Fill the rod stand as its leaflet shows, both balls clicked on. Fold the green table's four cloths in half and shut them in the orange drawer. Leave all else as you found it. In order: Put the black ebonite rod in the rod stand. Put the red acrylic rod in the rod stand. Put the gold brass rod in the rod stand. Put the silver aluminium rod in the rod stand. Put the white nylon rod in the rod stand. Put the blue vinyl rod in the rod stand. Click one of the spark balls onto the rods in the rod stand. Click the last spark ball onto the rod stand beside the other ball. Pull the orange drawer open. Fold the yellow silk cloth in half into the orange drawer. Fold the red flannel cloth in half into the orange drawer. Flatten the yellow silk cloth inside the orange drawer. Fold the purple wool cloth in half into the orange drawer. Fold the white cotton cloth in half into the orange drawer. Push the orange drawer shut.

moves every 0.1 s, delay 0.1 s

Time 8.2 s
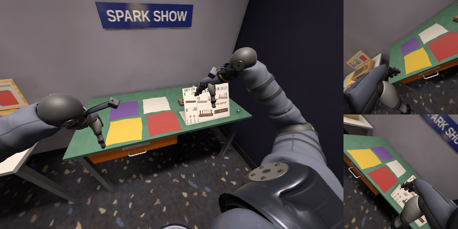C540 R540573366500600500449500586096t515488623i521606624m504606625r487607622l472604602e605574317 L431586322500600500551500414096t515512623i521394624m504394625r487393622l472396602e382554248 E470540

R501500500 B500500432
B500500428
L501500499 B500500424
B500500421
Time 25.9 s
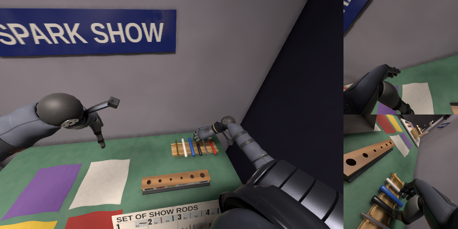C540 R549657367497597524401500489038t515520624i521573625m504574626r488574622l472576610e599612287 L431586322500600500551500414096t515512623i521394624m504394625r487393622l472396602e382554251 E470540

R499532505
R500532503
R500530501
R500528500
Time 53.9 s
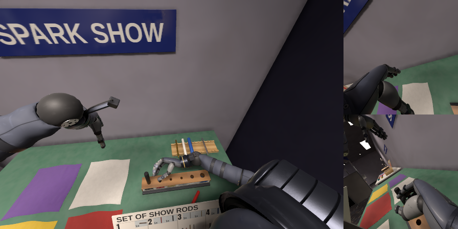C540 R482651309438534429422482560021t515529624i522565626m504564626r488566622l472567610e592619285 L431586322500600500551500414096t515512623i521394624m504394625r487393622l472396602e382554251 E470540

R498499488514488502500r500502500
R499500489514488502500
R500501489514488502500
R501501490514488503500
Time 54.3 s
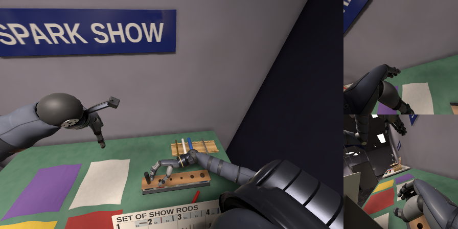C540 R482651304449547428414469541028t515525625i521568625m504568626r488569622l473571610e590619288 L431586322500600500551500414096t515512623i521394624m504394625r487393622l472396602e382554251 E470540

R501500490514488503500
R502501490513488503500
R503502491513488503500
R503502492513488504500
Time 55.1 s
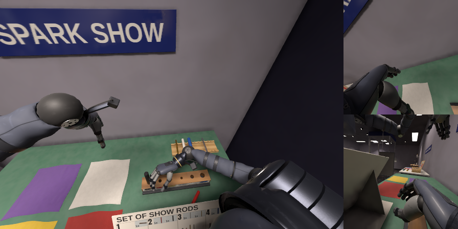C540 R485654297468571437412454493029t515525625i521569625m504568626r488569622l473571610e588619293 L431586322500600500551500414096t515512623i521394624m504394625r487393622l472396602e382554251 E470540

R506503495512487504500
R507504495512487504500e499496509
R508504495512487504500
R509503496512487505500
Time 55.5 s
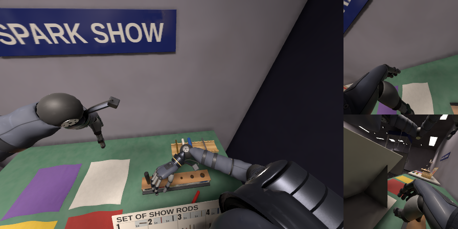C540 R488656295475580445419452467029t515525625i521569625m504568626r488569622l473571610e587618296 L431586322500600500551500414096t515512623i521394624m504394625r487393622l472396602e382554251 E470540

R509503497511487505500
R509504497511486505500
R509504497511486505500
R510504498511486505500
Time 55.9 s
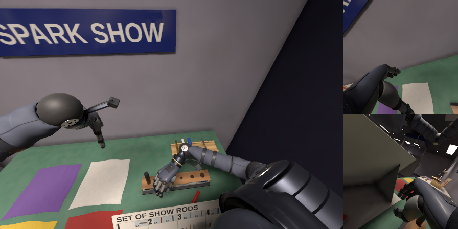C540 R492658294479586455431454444029t515525625i521569625m504568626r488569622l473571610e586616298 L431586322500600500551500414096t515512623i521394624m504394625r487393622l472396602e382554251 E470540

R511504499510486504500
R511504500510486504500
R511503500510485505500
R512503500509485505500
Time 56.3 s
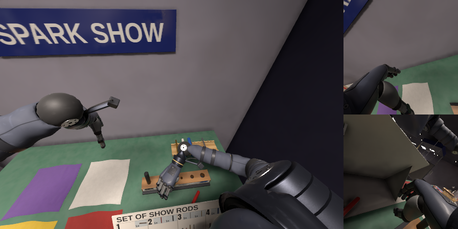C540 R497659294481591464448460425029t515525625i521569625m504568626r488569622l473571610e586615301 L431586322500600500551500414096t515512623i521394624m504394625r487393622l472396602e382554251 E470540

R512503500509485505500
R513504501509485505500
R513503502508484505500
R513503502508484504500
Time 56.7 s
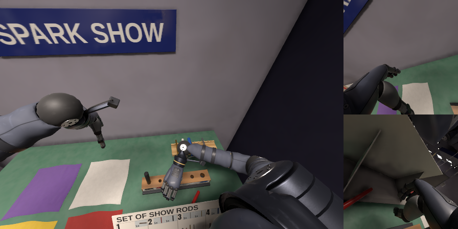C540 R503661295481594472470468410029t515525625i521569625m504568626r488569622l473571610e587613303 L431586322500600500551500414096t515512623i521394624m504394625r487393622l472396602e382554251 E470540

R513503502508484504500
R514502503507484505500
R515502503507484505500
R515502503507484504500
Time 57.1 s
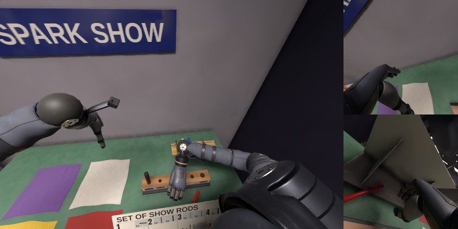C540 R508662296480595478495477403029t515525625i521569625m504568626r488569622l473571610e588611305 L431586322500600500551500414096t515512623i521394624m504394625r487393622l472396602e382554251 E470540

R515502503506483504500
R515501505505483504500
R515501505505483503500
R516500504505483503500
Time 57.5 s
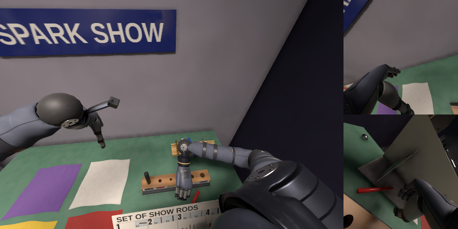C540 R515663298478596482520486403029t515525625i521569625m504568626r488569622l473571610e589608307 L431586322500600500551500414096t515512623i521394624m504394625r487393622l472396602e382554251 E470540

R517500504504483503500
R517500505504482503500
R516499506503482503500
R517499506503482503500
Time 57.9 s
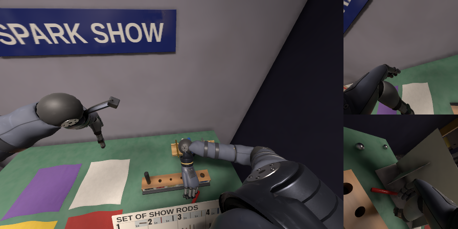C540 R522663300478596482545494411029t515525625i521569625m504568626r488569622l473571610e591605309 L431586322500600500551500414096t515512623i521394624m504394625r487393622l472396602e382554251 E470540

R517498505502482503500
R518497505502482502500e505485509
R518497505501483501500e505481513
R517497505501484501500e504482512
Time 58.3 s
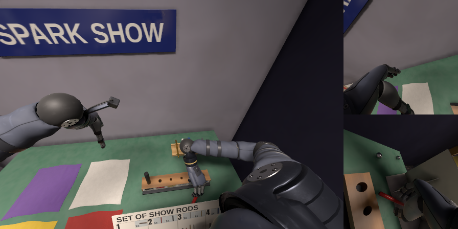C540 R530662302480596479567498426029t515525625i521569625m504568626r488569622l473571610e593601311 L431586322500600500551500414096t515512623i521394624m504394625r487393622l472396602e382554251 E470540

R514498505500486501500e503486509
R511498504500489501500
R508498502500492500500
hold
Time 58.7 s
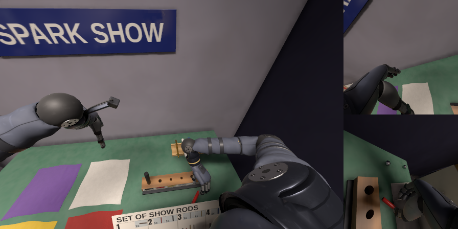C540 R535661304482595476580500440029t515525625i521569625m504568626r488569622l473571610e595594315 L431586322500600500551500414096t515512623i521394624m504394625r487393622l472396602e382554251 E470540

R501500500500499500500
hold
hold
R499504497
R498509493
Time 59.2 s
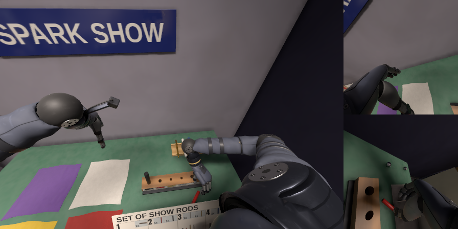C540 R536661304483595476581500442029t515525625i521569625m504568626r488569622l473571610e595594315 L431586322500600500551500414096t515512623i521394624m504394625r487393622l472396602e382554251 E470540

R498514490501500500500
R498517489501500499500
R497519489
R497519490
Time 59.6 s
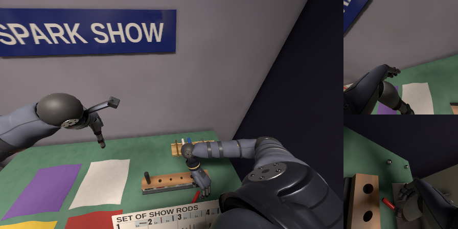C540 R535667301483596477581500442029t515525625i521569625m504568626r488569622l473571610e594597314 L431586322500600500551500414096t515512623i521394624m504394625r487393622l472396602e382554251 E470540

R498520492501500500500
R498521494
R499520496
R499518497
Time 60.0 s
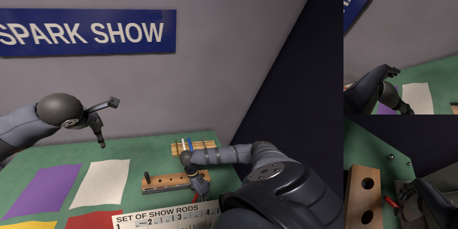C540 R534675297484596477581500442029t515525625i521569625m504568626r488569622l473571610e591602312 L431586322500600500551500414096t515512623i521394624m504394625r487393622l472396602e382554251 E470540

R499514498
R499510499
R499505499
R500502499
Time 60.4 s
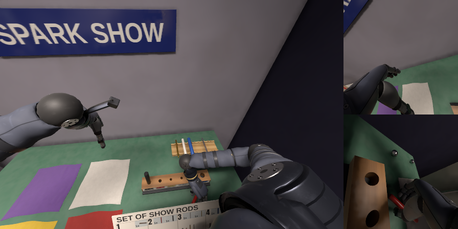C540 R534682296484596477581500442029t515525625i521569625m504568626r488569622l473571610e589604311 L431586322500600500551500414096t515512623i521394624m504394625r487393622l472396602e382554251 E470540

hold
hold
R500502500503500497500
R500503500506500495500
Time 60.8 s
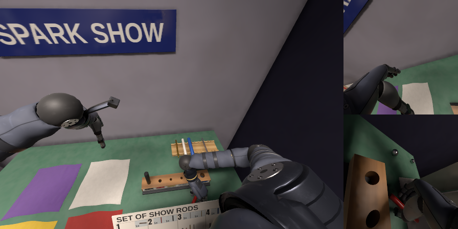C540 R534682296484596478581500442028t515525625i521568625m504568626r488569622l473571610e589605311 L431586322500600500551500414096t515512623i521394624m504394625r487393622l472396602e382554251 E470540

R499503500
hold
Ri501500501
hold
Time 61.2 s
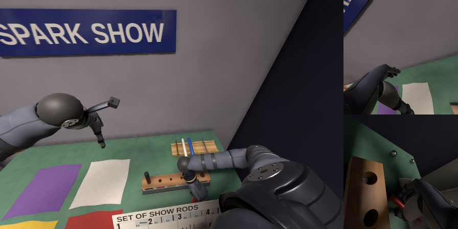C540 R534683296488598482581499442028t515525625i520568625m504568626r488569622l473571610e588606311 L431586323500600500551500414096t515512623i521394624m504394625r487393622l472396602e382554251 E470540

Rt500506500i501497501m500495500r500496500l500496500
R500501501i501495500m500494500r500495500
R500501501t500506500i501494500m500494500r500495500l500495499
R500501501t500505500i500492500m500494500r500495500l500494499
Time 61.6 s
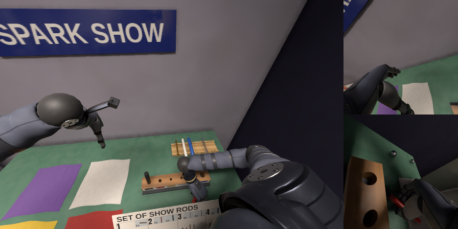C540 R534682296489598482581499442020t515530625i521566626m504563626r488565622l473567610e588606311 L431586323500600500551500414096t515512623i521394624m504394625r487393622l472396602e382554251 E470540

Rt500505500m500494500r500495500l500495500
Rt500505500i500490499m500494500r500495500l500496500
Rt500500499i500489498m500499499r500495500l500495500
Rt500500499i500489498r500495500l500495500
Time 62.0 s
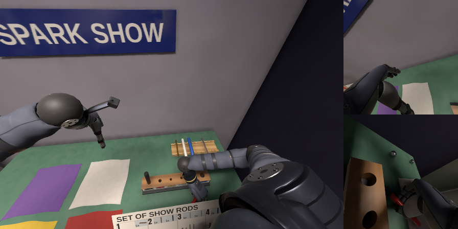C540 R534682296488598482581499442013t515533625i521561627m504559627r488559622l472561609e588606311 L431586323500600500551500414096t515512623i521394624m504394625r487393622l472396602e382554251 E470540

Rt500508498i500494498m500496498r500493500l500492500
Rt501514497i500493498m500495499r500494500
Rt502517496i500491497m500495499
Rr500497499
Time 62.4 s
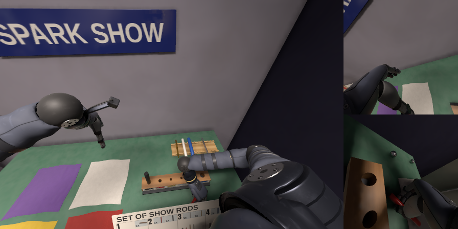C540 R534682296488598482581499442011t515533625i521560627m504558626r487553622l472553609e588606311 L431586323500600500551500414096t515512623i521394624m504394625r487393622l472396602e382554251 E470540

Rt501514496m501495498
hold
hold
hold
R499494502
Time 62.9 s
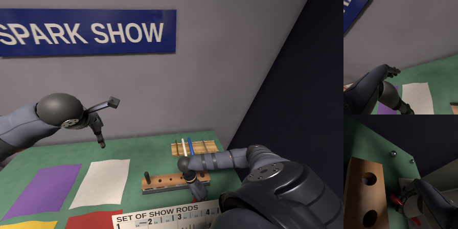C540 R534682296488598482582499442011t515533625i521560627m504558626r487552622l472552609e588606311 L431586323500600500551500414096t515512623i521394624m504394625r487393622l472396602e382554251 E470540

R500485502
R501476503
R503471505
R504469509
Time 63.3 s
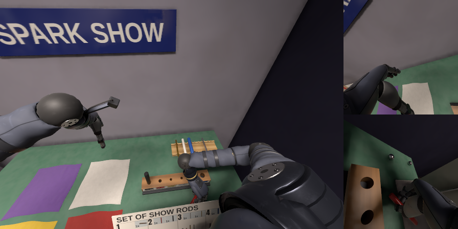C540 R534675297488598482581500442011t515533625i522560627m504558626r487551622l472552609e590603312 L431586322500600500551500414096t515512623i521394624m504394625r487393622l472396602e382554251 E470540

R505471512e508481509
R506474514e507479511
R506478514e507481509
R505483511500500500500e506486505
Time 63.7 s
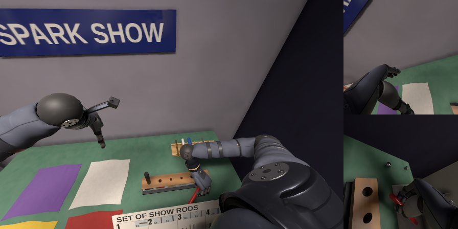C540 R536663302488598483581500442011t515533625i522560627m504558626r487551622l472552609e593595316 L431586322500600500551500414096t515512623i521394624m504394625r487393622l472396602e382554251 E470540

R504487508
R503493504
hold
Rm500494497
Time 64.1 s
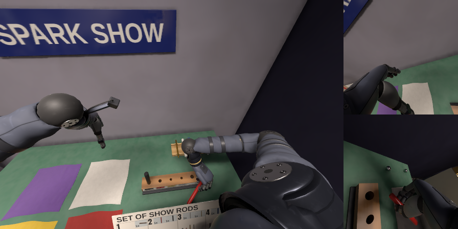C540 R538659305488598483581500442011t515533625i522560627m504558626r487551622l472552609e595591317 L431586322500600500551500414096t515512623i521394624m504394625r487393622l472396602e382554251 E470540

R499500500
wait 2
R497500498500505500500
R494500496499510500500
R491500494498515500500
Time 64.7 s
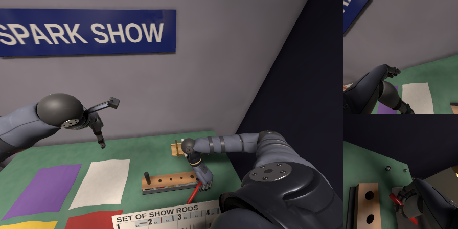C540 R537659305487598483580500440010t515533625i522560627m504557626r487550622l472552609e595591317 L431586322500600500551500414096t515512623i521394624m504394625r487393622l472396602e382554251 E470540

R490500493498518500500
R489500493498519499500
R489500493498519499500
R488499493497519498500
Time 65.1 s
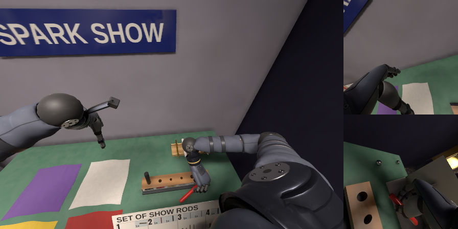C540 R533659302484597484563497422010t515533625i522560627m504557626r487550622l472552609e596592316 L431586322500600500551500414096t515512623i521394624m504394625r487393622l472396602e382554251 E470540

R488498494497519498500
R488497494496519498500
R489497494496518498500
R488497495495518497500
